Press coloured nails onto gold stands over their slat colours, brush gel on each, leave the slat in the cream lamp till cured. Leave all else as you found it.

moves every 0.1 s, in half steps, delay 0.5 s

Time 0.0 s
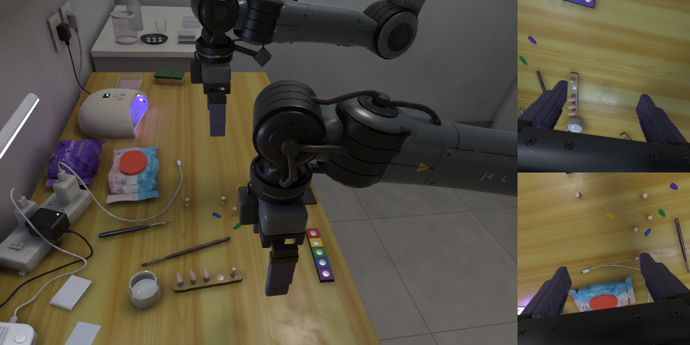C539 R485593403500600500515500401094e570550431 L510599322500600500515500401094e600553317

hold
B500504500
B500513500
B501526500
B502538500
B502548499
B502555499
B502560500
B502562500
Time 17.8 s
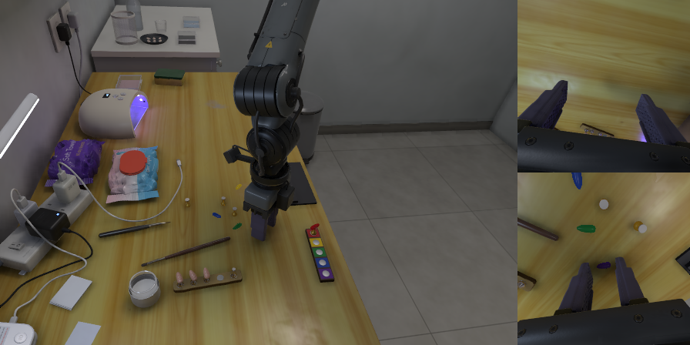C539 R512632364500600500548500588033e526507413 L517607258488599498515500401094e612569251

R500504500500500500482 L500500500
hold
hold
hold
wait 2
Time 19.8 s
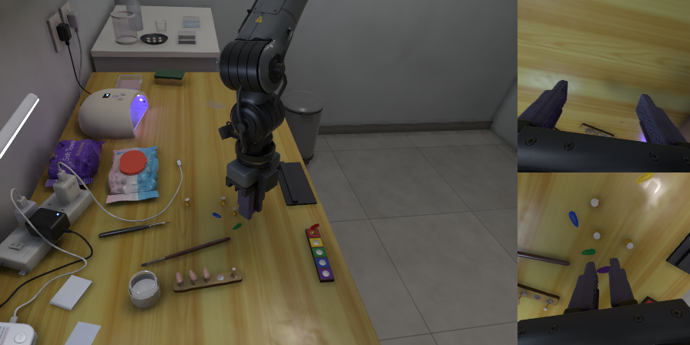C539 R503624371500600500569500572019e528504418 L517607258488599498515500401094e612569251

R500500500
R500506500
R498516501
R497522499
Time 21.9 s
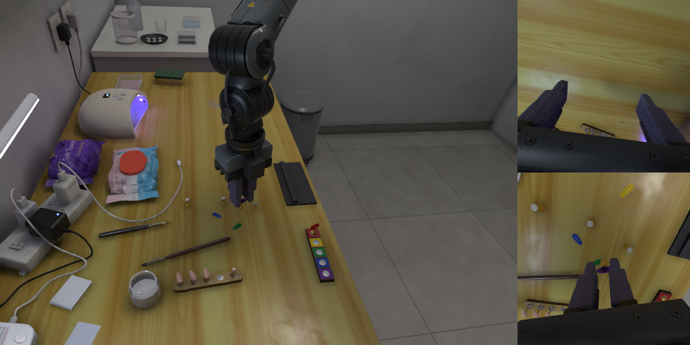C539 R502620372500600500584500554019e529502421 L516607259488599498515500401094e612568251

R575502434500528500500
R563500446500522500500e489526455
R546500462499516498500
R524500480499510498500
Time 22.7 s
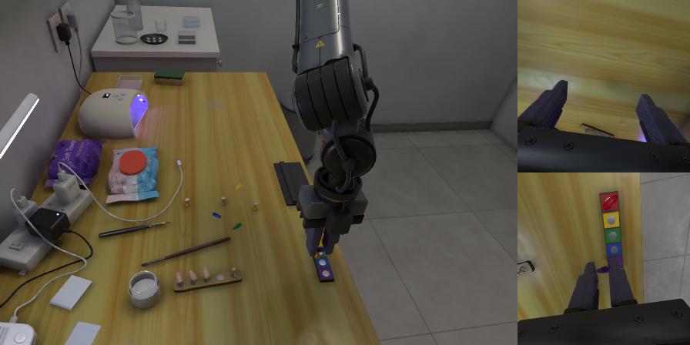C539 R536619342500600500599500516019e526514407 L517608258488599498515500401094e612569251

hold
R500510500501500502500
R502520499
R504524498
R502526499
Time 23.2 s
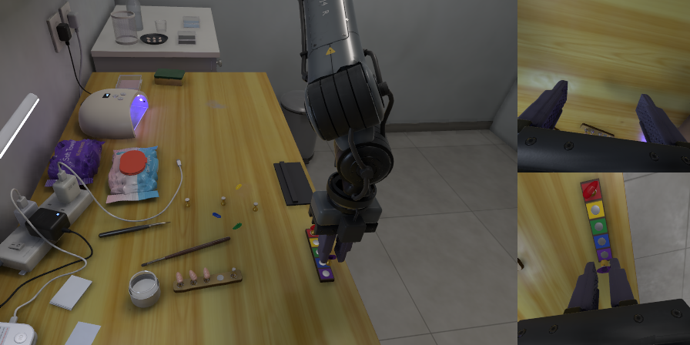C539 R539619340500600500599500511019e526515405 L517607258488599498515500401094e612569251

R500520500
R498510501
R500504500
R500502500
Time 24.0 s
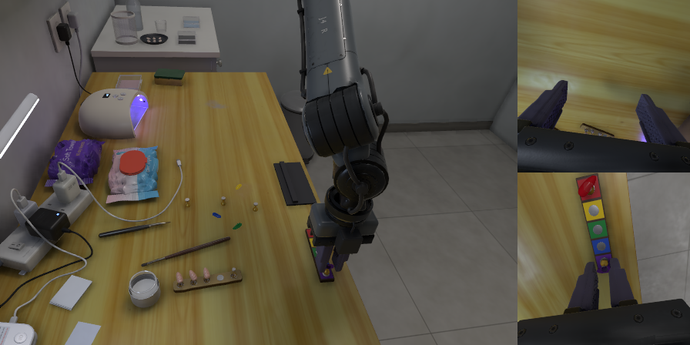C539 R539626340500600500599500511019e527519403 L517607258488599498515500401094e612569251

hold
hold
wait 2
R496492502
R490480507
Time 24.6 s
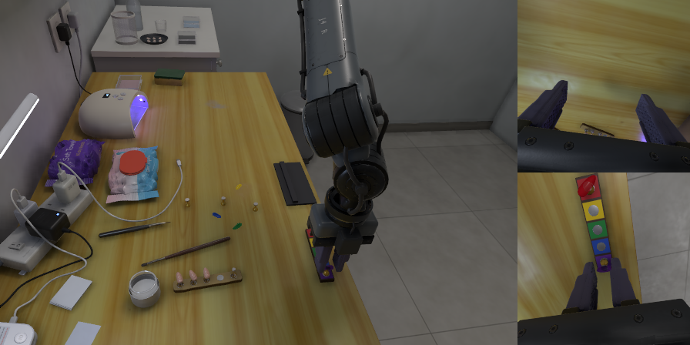C539 R539626340500600500599500511029e527519403 L517607258488599498515500401094e612569251

R473478519500492500500
R451486533500480500500
R433494545500470500500
R422500552500462500500e500462529
R418502556500458500500e498460525
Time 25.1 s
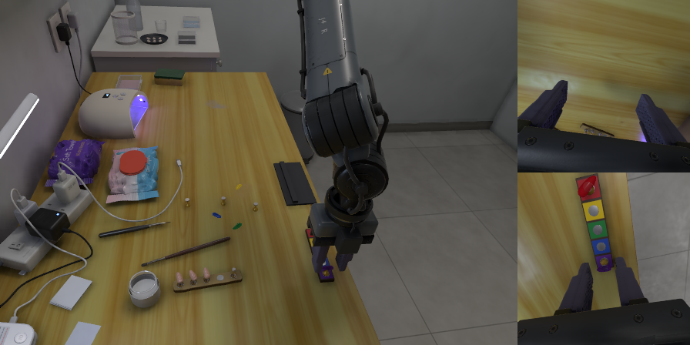C539 R539625340500600500599500511033e527519404 L517608258488599498515500401094e612569251

R416502557500458500500
R419502558500458500500
R418504556500458500500
R428512550500462500500
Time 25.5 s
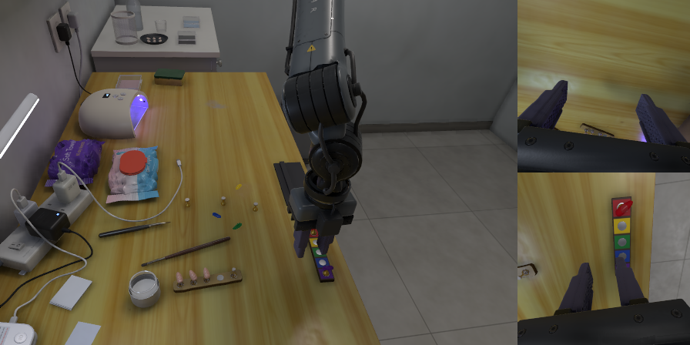C539 R529622347500600500597500525033e527513410 L517608258488599498515500401094e612569251

R446520535500468500500
R468518521501478502500
R489510509501490502500
hold
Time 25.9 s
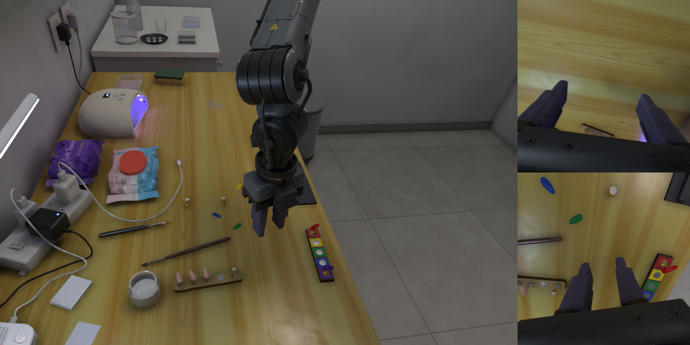C539 R511622359500600500584500554033e527505414 L517608258488599498515500401094e612568251

R500500500
hold
R499510498
R498526501500502500500
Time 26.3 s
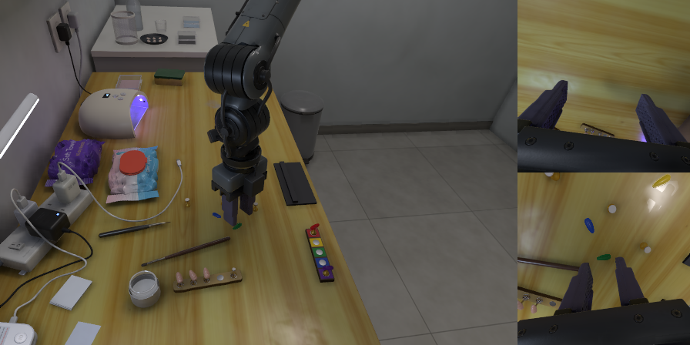C539 R498626368500600500568500573033e526504413 L517607258488599498515500401094e612568251

R498534501
R498528501
R500518500
R500510500500500500500
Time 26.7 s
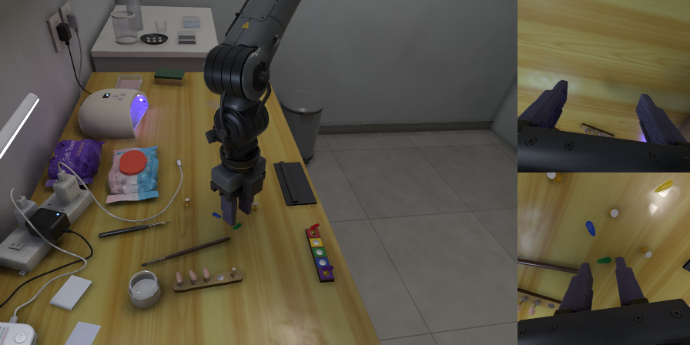C539 R498626368499600500568500574033e526505413 L517607258488599498515500401094e612568251

R501506502
hold
hold
R501502502500500500485
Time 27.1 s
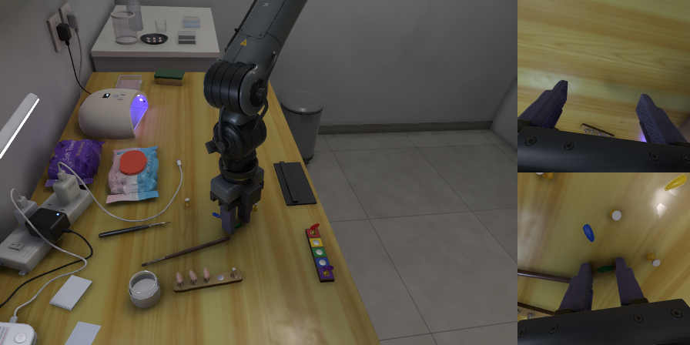C539 R498633368500600500568500573033e526509411 L517607258488599498515500401094e612568251

hold
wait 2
R500504500500500500493
hold
R502496499
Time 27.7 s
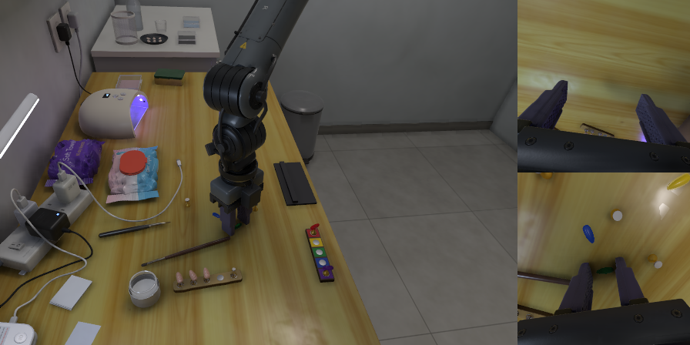C539 R498633368500600500568500573033e526509410 L517608258488599498515500401094e612568251

R502482499
R502466505500502500500e498472514
R508456514500508500500
R518462525500512500500
R530480539500514500500
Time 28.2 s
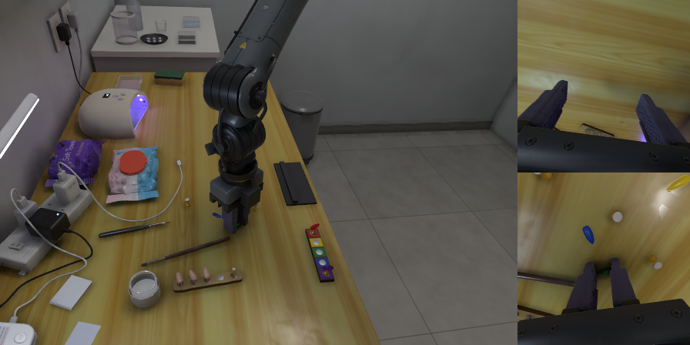C539 R498633368500600500568500573022e526509410 L517608258488599498515500401094e612568251

R537494543500514500500
R535498544500512500500
R526500534500508500500
R512500517
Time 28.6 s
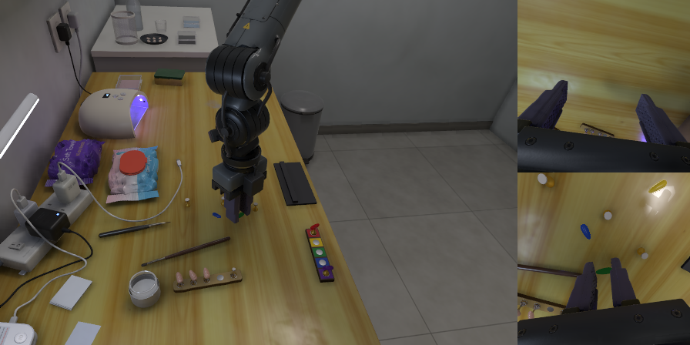C539 R499626370500600500571500570022e526504414 L516607258488599498515500401094e612569251

hold
hold
hold
hold
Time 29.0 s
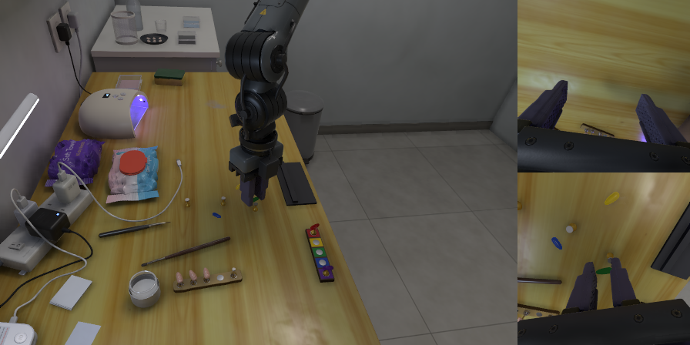C539 R506624379500600500578500563022e532502424 L517607258488599498515500401094e612569251

R499500503
hold
hold
hold
R500512500
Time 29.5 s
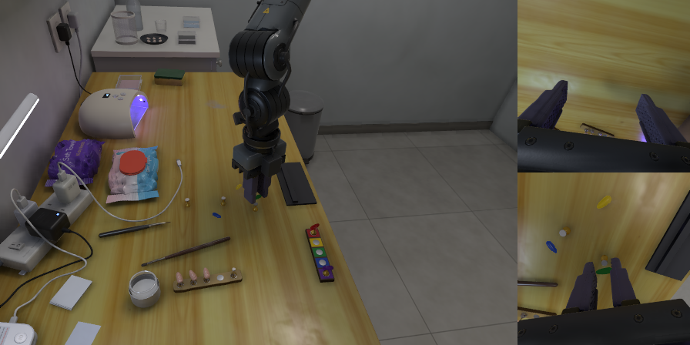C539 R507624380500600500578500563022e533502426 L517608258488599498515500401094e612569251

R498522501
R500520500
R500516500
R500512500
R500508500
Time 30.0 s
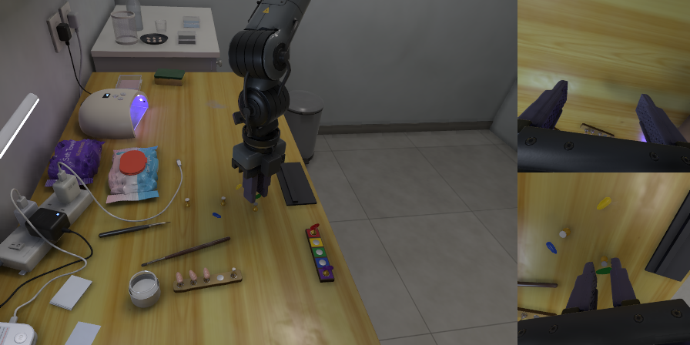C539 R507624381500600500578500563022e533502426 L517607258488599498515500401094e612569251

R500504500
hold
hold
R500490500
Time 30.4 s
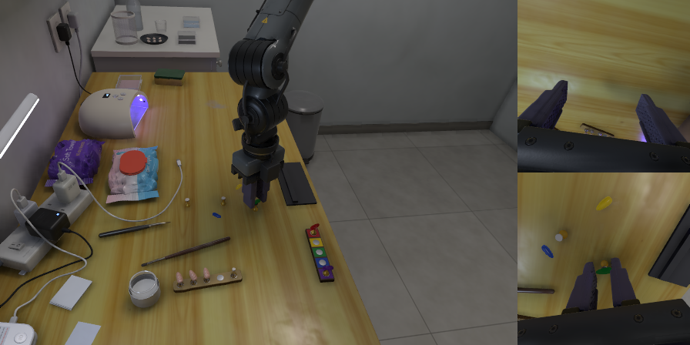C539 R507628381500600500578500563022e533504425 L517607258488599498515500401094e612569251

R502476499500502500500
R508460492500510500500
R520454480500520500500
R542468462499528498500e498490501
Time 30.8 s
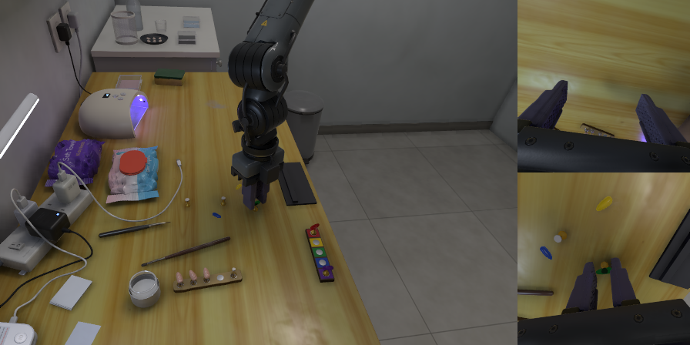C539 R507629381500600500578500563022e533505425 L517608258488599498515500401094e612569251

R562488442499532498500
R571496433500534500500
R573500433500534500500
R573500433500534500500
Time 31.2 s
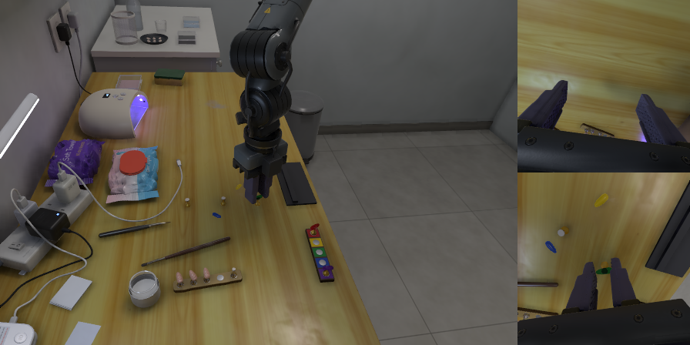C539 R508624380500600500580500560022e534502427 L517608258488599498515500401094e612569251

R570500436500532500500
R557500446499526498500e485524461
R543500459499520498500
R523500479500512500500
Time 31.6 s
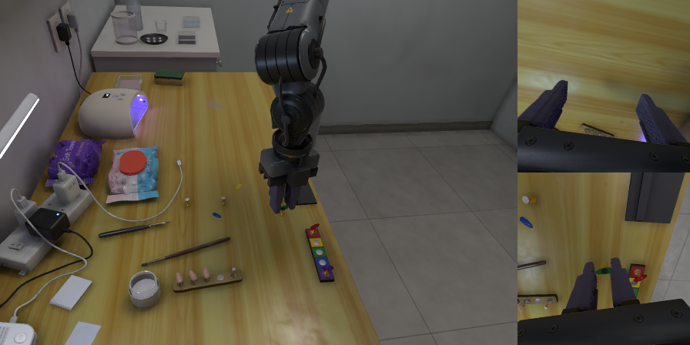C539 R522619367500600500593500536022e533503426 L517607258488599498515500401094e612569251

hold
R500500500
hold
hold
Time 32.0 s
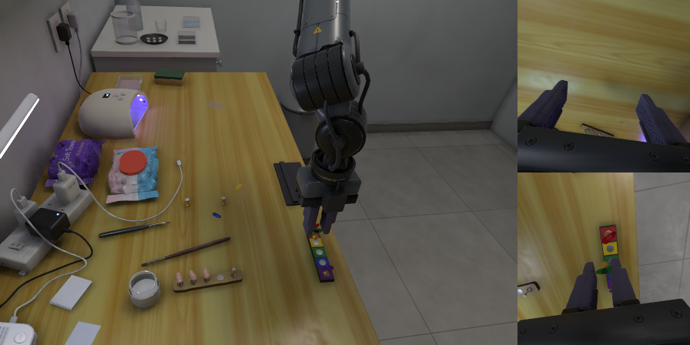C539 R535619355500600500599500517022e530509418 L517607258488599498515500401094e612569251

hold
R500510500
R500520500500502500500
R500524500
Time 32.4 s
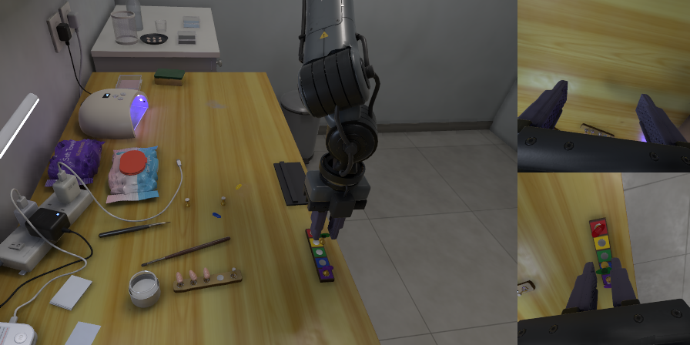C539 R538619352500600500599500511022e529511416 L517607258488599498515500401094e612568251

R501524502
R500520500
R500512500
hold
hold
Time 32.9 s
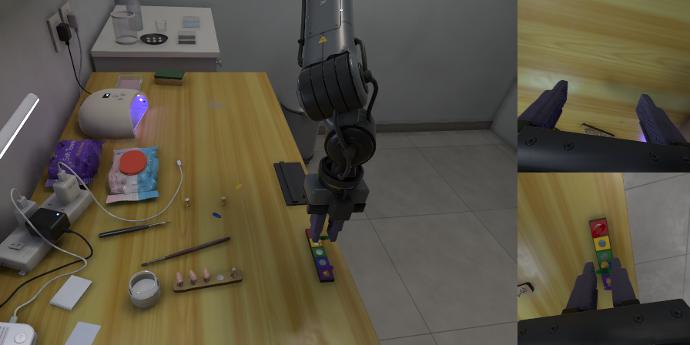C539 R538622352500600500599500511022e530512415 L517607258488599498515500401094e612568251

R500500500
hold
R500500500500500500511
hold
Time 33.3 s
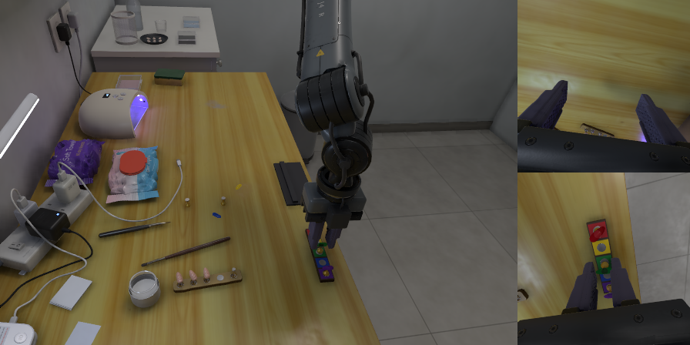C539 R538626352500600500599500511022e530515415 L517607258488599498515500401094e612568251

hold
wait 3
R500498500
R496488506
R487478515500498500500
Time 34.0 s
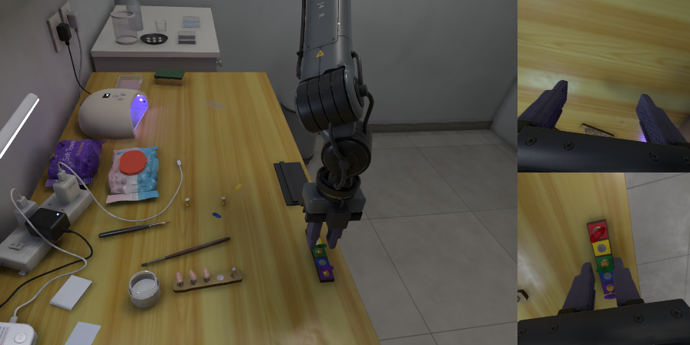C539 R538626352500600500599500511033e530515415 L517607258488599498515500401094e612568251

R470480535502486499500
R454490553502470499500
R442498567500460500500e513464538
R437500574500454500500e512460536
R435500575500452500500
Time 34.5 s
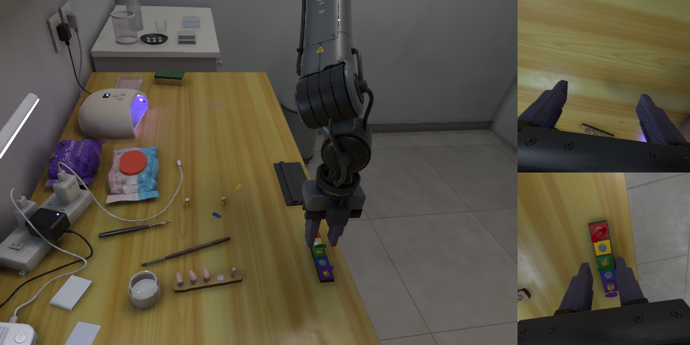C539 R537624353500600500599500511033e530514415 L517607258488599498515500401094e612568251

R434500573500452500500
R434502573500452500500
R435502575500452500500
R433502576500452500500e514496518
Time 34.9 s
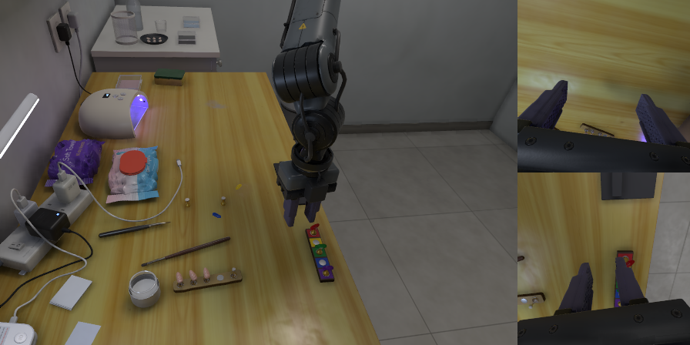C539 R526622366500600500594500534033e532507423 L517608258488599498515500401094e612568251

R438506572500454500500e509502509
R452516559500460500500e503506501
R465522540498468501500e501514497
R482516519500482500500e500516496
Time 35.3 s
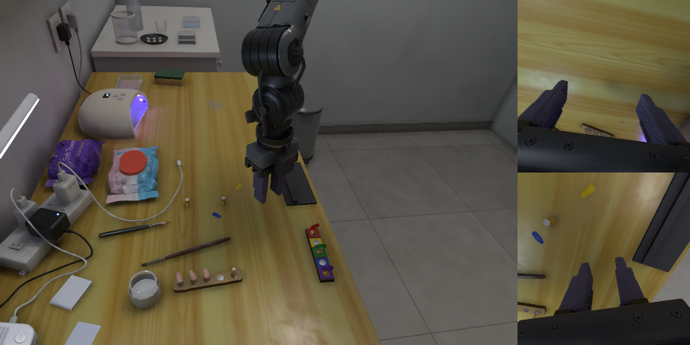C539 R511622382500600500575500566033e535501429 L517608258488599498515500401094e612568251

Re502506499
R498500501501500502500
hold
R502504499
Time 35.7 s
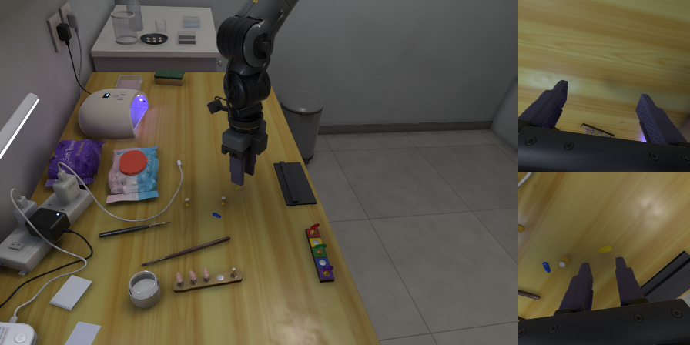C539 R499625397501600500550500587033e537501431 L517608259488599498515500401094e612568251

R500518500
R498532501
R500532500
R499524498
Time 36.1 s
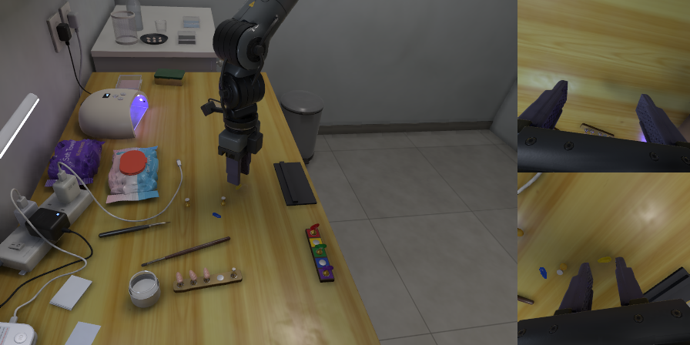C539 R497626398500600500545500589033e537502430 L517607258488599498515500401094e612568251

R500514500
R500508500
hold
hold
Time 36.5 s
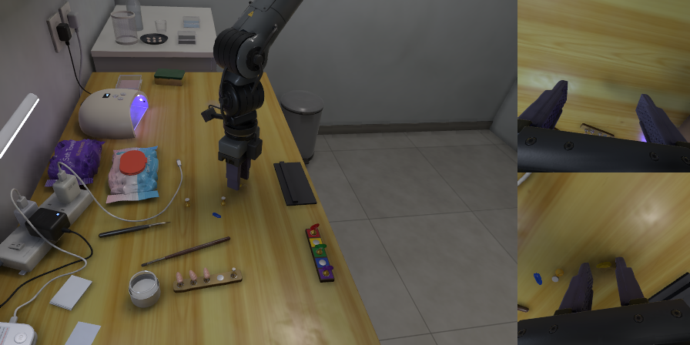C539 R497631398500600500545500589033e536505429 L517608258488599498515500401094e612568251

R500504500500500500484
hold
hold
hold
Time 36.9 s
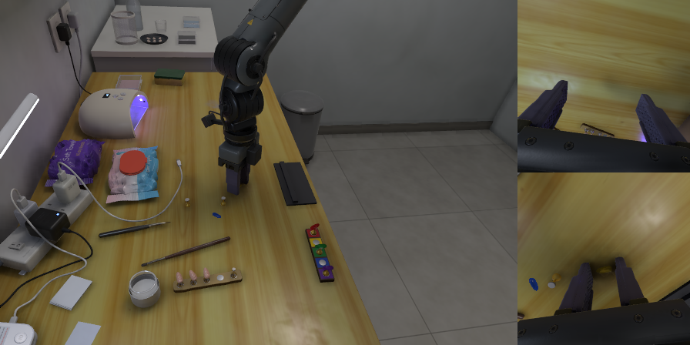C539 R497633398500600500545500589033e536507427 L517607258488599498515500401094e612568251

hold
R500504500500500500493
R500502500
R502490499
R499476498501502502500
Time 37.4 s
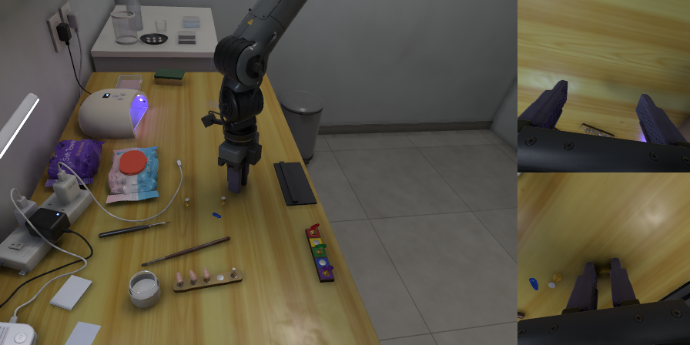C539 R497633398500600500545500589021e536507428 L517608258488599498515500401094e612568251

R493460490500506500500
R488456477500510500500
R480470461500514500500
R475488450500516500500e472500467
R474496446500516500500
